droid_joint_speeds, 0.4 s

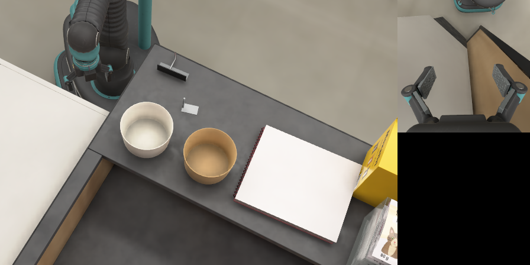R joints 25 -13 86 0 106 -25, 339 -129 844, 0 0 -100, 0 100 0, 96. Torso joints 57. Camera 1212 -242 2388, -37 21 -90, 32 94 9

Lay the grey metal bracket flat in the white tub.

[0.00, 0.01, -0.03, 0.00, 0.02, 0.00, 0.00, 0.094]
